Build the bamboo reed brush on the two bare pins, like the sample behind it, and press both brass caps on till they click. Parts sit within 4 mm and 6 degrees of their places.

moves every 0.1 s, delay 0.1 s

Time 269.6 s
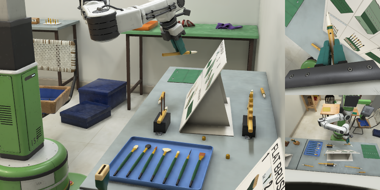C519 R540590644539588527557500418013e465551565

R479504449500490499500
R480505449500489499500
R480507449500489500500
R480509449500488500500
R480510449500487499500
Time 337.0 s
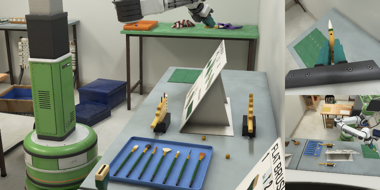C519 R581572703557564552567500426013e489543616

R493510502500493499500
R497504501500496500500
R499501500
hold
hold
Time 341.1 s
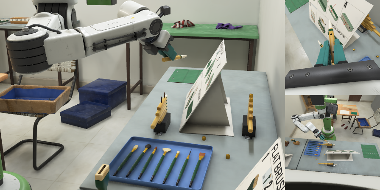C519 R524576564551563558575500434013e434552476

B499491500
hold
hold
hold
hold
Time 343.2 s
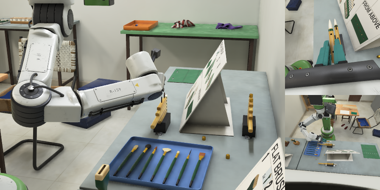C519 R511608571520557579597500475013e430587482

hold
R503500504
R506500510
R512502519
R515503525
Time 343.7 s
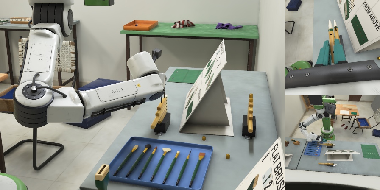C519 R513608573520557580597500475013e432587482

R515503523
R511503517
R506504509
R501505503
R500505500
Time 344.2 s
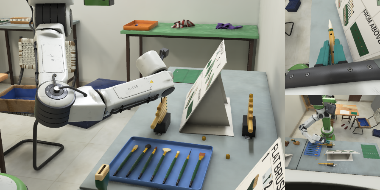C519 R519610583520557579597500475013e444588484

R500506500
R500508500
R499510500
R500511500
R500510500499500500500
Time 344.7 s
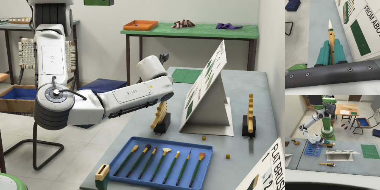C519 R519614583520557580597500475013e443590485

R500506500
hold
R500500500
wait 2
R499500500500500500511
hold
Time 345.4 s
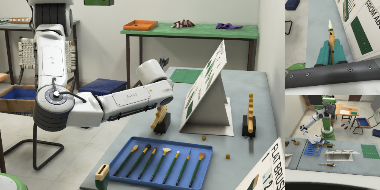C519 R519617583520558579597500475013e443591485

hold
hold
hold
hold
R500497499500500500516
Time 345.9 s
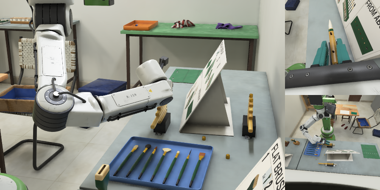C519 R519617583520558579597500475024e442591485

R500492497
R499484494
R497475490
R504477481499502500500
R519489469498506501500
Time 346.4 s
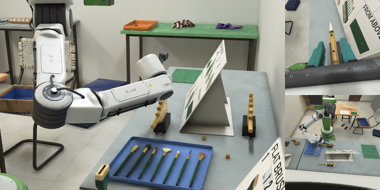C519 R518611580520558579597500475040e442587483

R531502461497510501500
R535511459495511501500
R535515460495511502500
R535518461495511502500
R534520461495511502500
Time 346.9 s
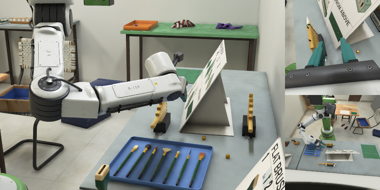C519 R532612561531563571592500460040e442582480

R533520461495511502500
R533520460495511503500
R534519460495511503500
R535518462495511503500
R535517462495511503500
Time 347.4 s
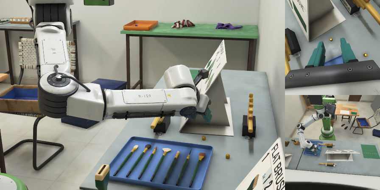C519 R550623541540571559582500443040e448580481

R533516465496510503500
R529516471496508502500
R521515480497506502500
R511512489
R504508495499502500500
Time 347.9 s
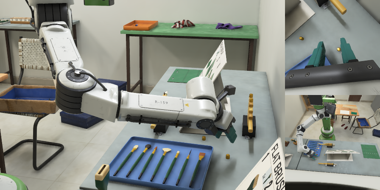C519 R566631524544576547573500431040e459578483

R501504499
hold
hold
hold
R500503499
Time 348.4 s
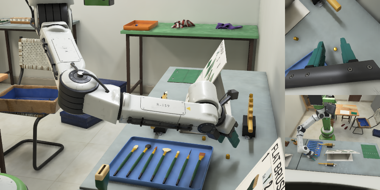C519 R567634523545577546571500430040e460579484

R501507499
R501514500
R500518499501500500484
R500517499
R500514500
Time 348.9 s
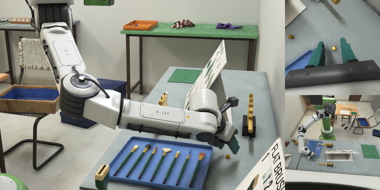C519 R567640522545576546571500430040e460582485

R500511500
R500508500
R500504500
hold
hold
